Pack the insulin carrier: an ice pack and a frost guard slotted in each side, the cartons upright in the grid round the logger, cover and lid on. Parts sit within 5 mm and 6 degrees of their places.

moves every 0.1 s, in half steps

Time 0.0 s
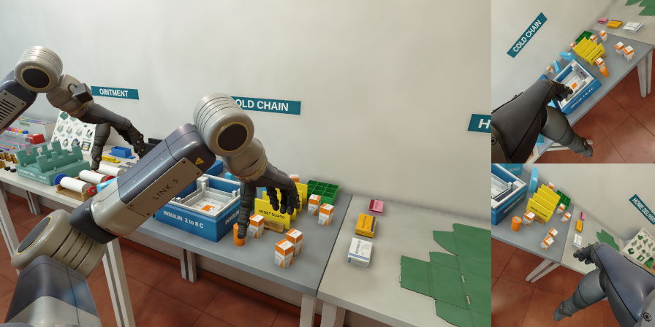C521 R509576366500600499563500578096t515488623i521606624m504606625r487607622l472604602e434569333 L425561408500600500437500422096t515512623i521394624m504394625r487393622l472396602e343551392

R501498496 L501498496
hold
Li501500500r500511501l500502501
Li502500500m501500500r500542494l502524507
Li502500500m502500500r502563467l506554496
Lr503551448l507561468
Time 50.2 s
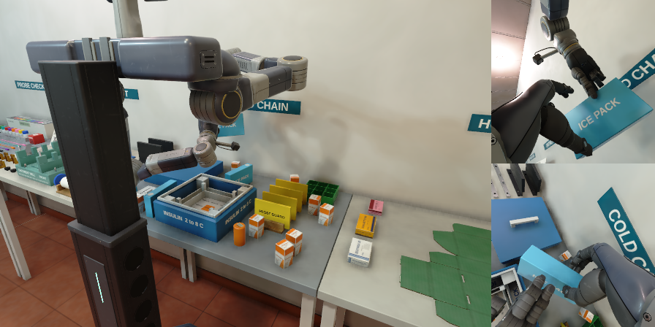C521 R480563545501597476487524596027t515526624i524568626m506568625r490543556l478542551e535516474 L468568530500528596496596472096t515511623i524395625m506396626r490460566l479461560e394604483

R502492439506476501500 L431454479498524514500t500496501i500505501r500501500
R505492430508472501500e543506450 L417448485493524515500t500495501i499500500r499500500
R509492422508468501500 L409450499487522518500t500489502i500503501m500505500r500500499l500500499
R509496418506466501500t501533487i498481494m500487495 L424466528479512515500t500477502i499509502m500511500r500500497l500500498
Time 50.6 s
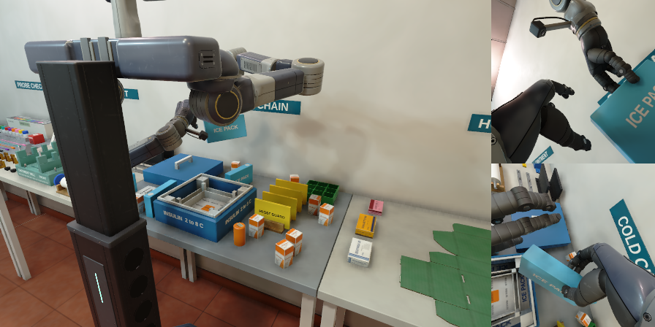C521 R482562529505598483466517592027t516525624i524568626m506567625r490543556l478542551e544518462 L450558529512537592479592466087t515501625i524400626m506399626r490460565l479461559e374601452

R509498420506466503500 L450490557472500508500t501471501i499514503m500514500l501500497
R511498423507466505500e540530429 L470504572467492503500t500507499i500496499m500500499r500500501l500500501
R513498423507466505500e532530430 L478512573465488500500t499514498i501496498m500499500
R509498420505466505500e528536430 L481514570464488500500i501494498e556522627
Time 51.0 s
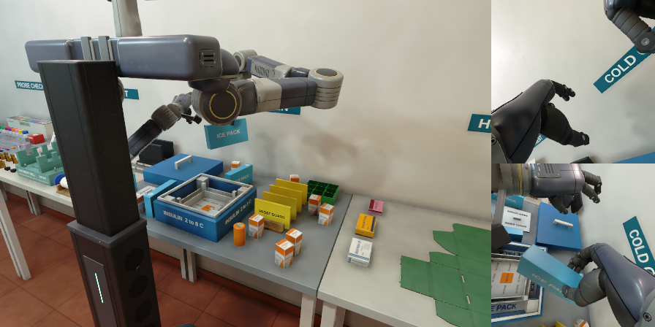C521 R485563512506599491443511581027t516525624i524568626m506567625r490543556l478542551e553524447 L444560545505559581480580443080t515498625i524403627m506404625r490460565l479461559e381603459

R508498416505466505500e521542431 L477514567464488500500t500504498i500502499m500504500e550512642
R507504418505466505500e518548428 L472516562464490500500t500499499i500502499m500503500
R507516420505466505500e512556425 L462520561462494500500t500496500m500505500
R509538422503468507500e502568423 L453522553462498500500i500503500
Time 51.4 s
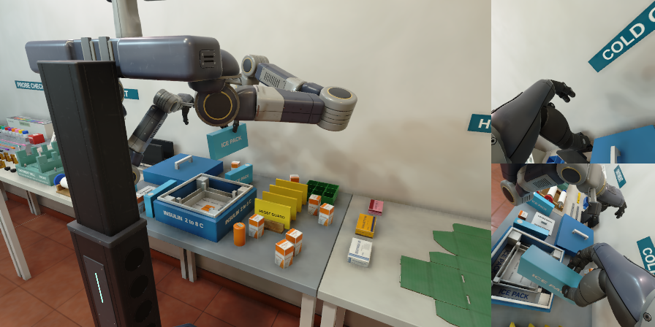C521 R487566495503600497424504564027t516525624i524568626m506567625r490543556l478542551e557535430 L437565558501579561484561422076t515498624i524405625m506409626r490460566l478461559e389603485

R508560428503470507500e492576422 L442524543462502500500t500495500i500505500m500505500
R505576444501476504500e488576427 L430528531464506500500i500505500
R502586460502482502500e480568438 L420532521464510500500t500496500i500504500m500505500
R500588476500488502500e477560452 L412536508465514500500t500496500i500505500
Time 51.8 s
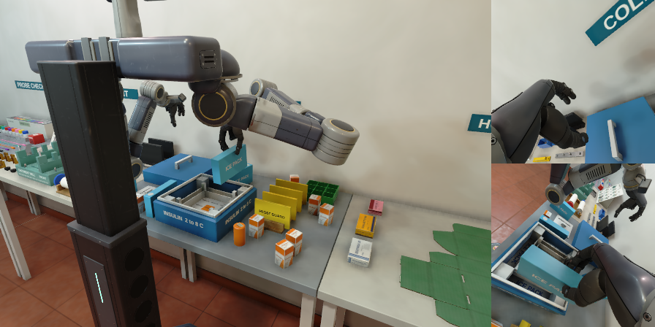C521 R488584484500600500414500551027t516525624i524568626m506567625r490543556l478542551e554552414 L421572564503593537479537409066t515493624i523411625m506414626r490460566l478461559e388601494

R498582486500494502500e477548464 L405538499467518503500t500495500i500505500m500505500
R499564492e481532477 L400538490469522503500i500504500
R499544496e488520486 L401536486471522503500t500496500i500505500m500505500
R498522498 L405534485473522506500t500496500i500505500
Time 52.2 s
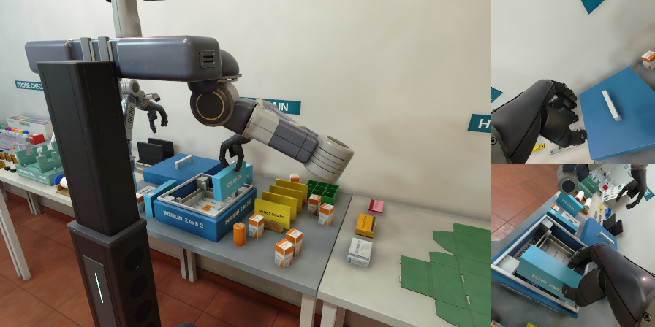C521 R488598483500600500413500549027t516525624i524568626m506567625r490543556l478542551e549560407 L399580561504599514464515408055t515488624i523417625m506419626r490460566l478461559e382600494

L411534486475522506500t500496500i500505500m500503500
L429526486479518507500t500493500m500504499
L451518490485512506500t501485498i500507499m500508498r500500498l501500498
L475510494t500501500i500501500m501500500r500500501l501500500
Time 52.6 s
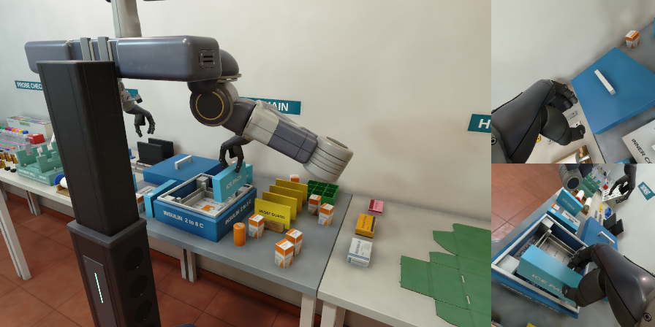C521 R488598483500600500413500549027t516525624i524568626m506567625r490543556l478542551e549561407 L385586559501600500453501412038t516477624i523424625m506426624r490460565l479461559e377599497

L490502496t500505500r500500501
Lm500496501l500500501
L500498498500500500500
hold
R496498497498498502500
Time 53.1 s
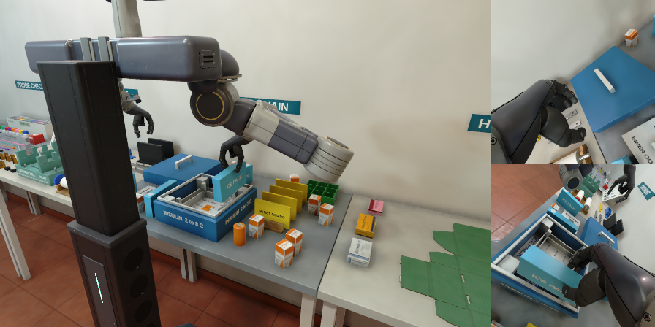C521 R488598483500600500413500549027t516525624i524568626m506567625r490543556l478542551e549561407 L385586559501600500453500412048t515485624i523422625m506422625r490460566l479461560e376599497

R496500497495496503500
R498504502493496507500
R497508504490498509500
R497510504489500508500
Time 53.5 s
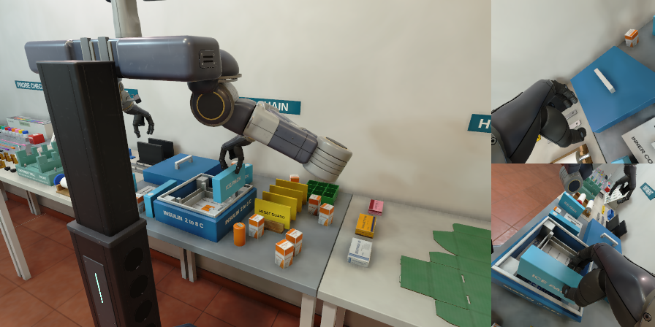C521 R487599483495600495412499547027t516525624i524567626m506567625r490543556l478542551e549562409 L385586559501600500453500412048t515485624i523422625m506422625r490460566l479461560e376599497

R498510502489500506500
R502518502489500504500
R502526502491500505500
R500526500495500503500
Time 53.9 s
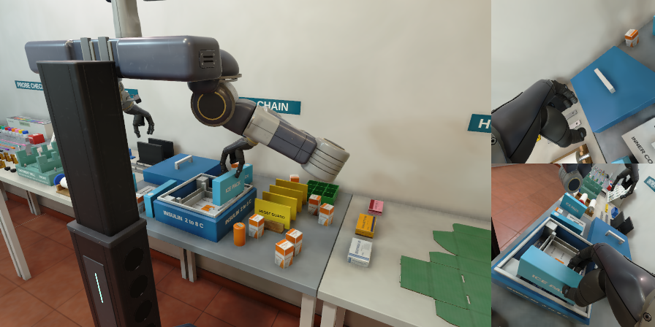C521 R487604484491599487412499547027t515525624i524567626m506567625r490543556l478542551e549564412 L385586559501600500453500412048t515485624i523422625m506422625r490460566l479461560e376599497

R500522498
R504512503
R509504510
R505506507500500498500
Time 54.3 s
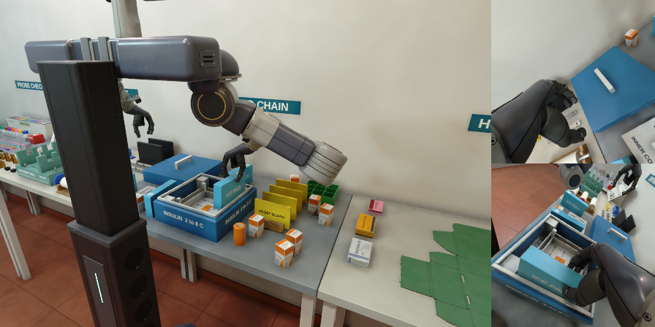C521 R489608485491599486412498548027t515525624i524567626m506567625r490543556l478542551e548565412 L385586559501600500453500412048t515485624i523422625m506422625r490460566l479461560e376599497

R498512498503500494500e502496500
R493518491508500491500e500498490
R490518484510500487500e497502481
R492518485511500492500e492506476
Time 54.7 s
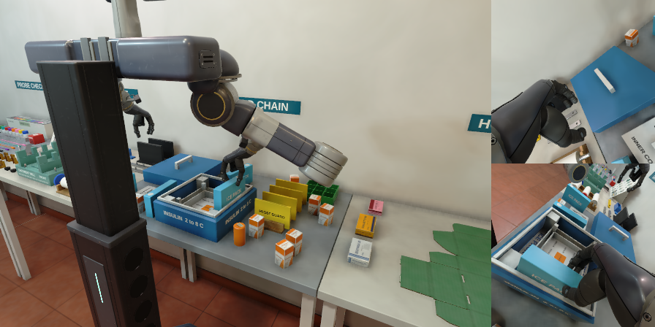C521 R488612484497600491412502547027t515525624i524568626m506567625r490543556l478542551e547565410 L385586559501600500453500412048t515485624i523422625m506422625r490460566l479461560e376599497

R496518489511500498500
R497524493506500501500
R499532496504500503500
R500528498
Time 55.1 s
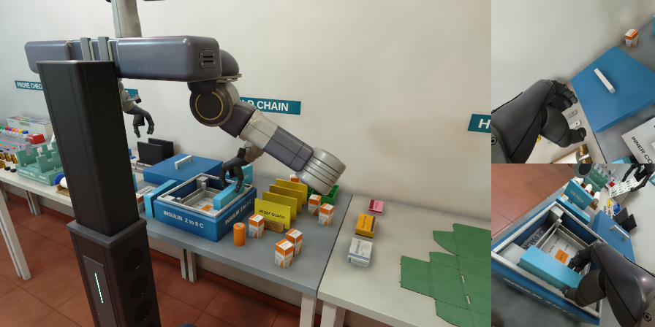C521 R487618483497600496412499548027t515526624i524568626m506567625r490543556l478542551e544568405 L385586559501600500453500412048t515485624i523422625m506422625r490460566l479461560e376599497

R500518498
R500508498
hold
hold
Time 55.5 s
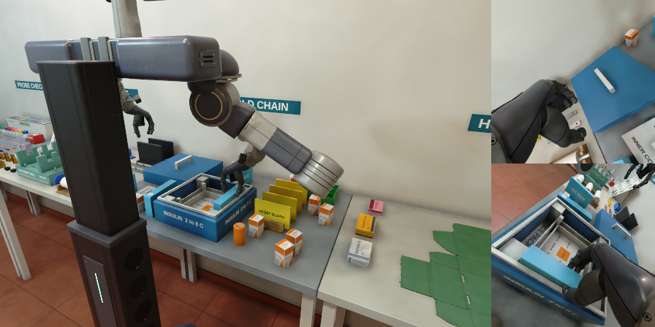C521 R488622483497600497412499548027t515526624i524567626m506567625r490543556l478542551e543569404 L385586559501600500453500412048t515485624i523422625m506422625r490460566l479461560e376599497

R498498498t502528490i497484495m500488495
R498504498t501512497i499493498m500495498
Rt500499500i500501500m500501500
R500498498t500498500i501502500m500502500
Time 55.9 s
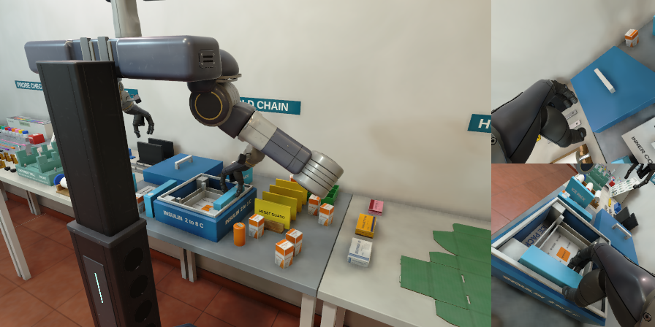C521 R487622483497600497412499548030t515524624i524569626m507569625r490543556l478542551e543570404 L385586559501600500453500412048t515485624i523422625m506422625r490460566l479461560e376599497

R500484498t500497500i500503500m500503500
R498468502t500499500i500501500m500501500
R489454520502506500500t500496500i500504500m500504500
R478450545502512500500t500496500i500504500m500504500r500499502l500498504
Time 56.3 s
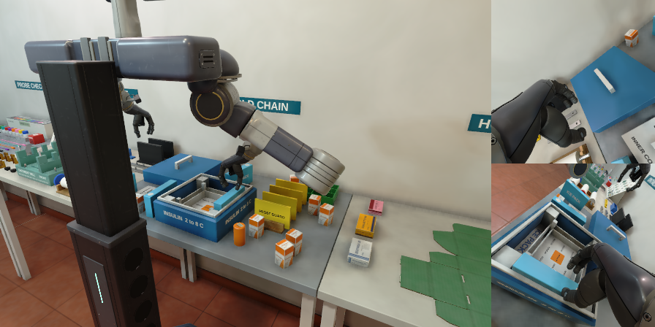C521 R486614486497600497414499550037t515521624i524572626m507572625r490543556l478542551e545568407 L385586559501600500453500412048t515485624i523422625m506422625r490460566l479461560e376599497

R468464570502518498500t500495500i500506500m500505500r500498506l500499503
R462482587503524496500t500497500i499503500r500499504l501497504e505504596
R461494589503526496500t500498500i499502500m500503500r500497504l501499504
R465500579503522496500r500498504l501499504
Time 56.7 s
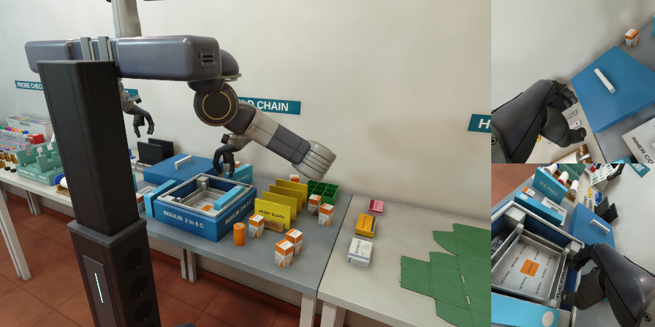C521 R478611505499600498423500564045t515517624i523576626m507577625r490540562l479539557e546569426 L385586559501600500453500412048t515485624i523422625m506422625r490460566l479461560e376599497

R475506557502516498500t500499500
R484508534504512499500l500500502
R493506515r500501502
hold
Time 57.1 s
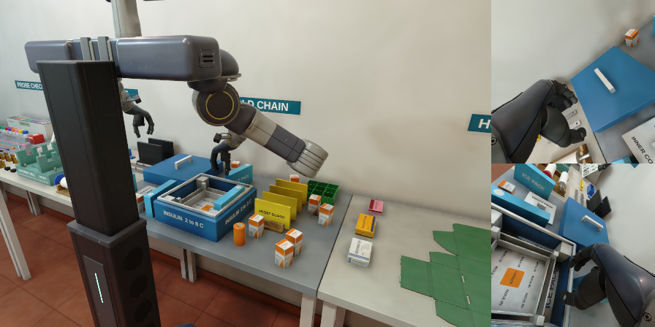C521 R475612512500600500428500569046t515516624i523577626m507577625r490540565l479539559e543571435 L385586559501600500453500412048t515485624i523422625m506422625r490460566l479461560e376599497

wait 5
R500500498
hold
hold
hold
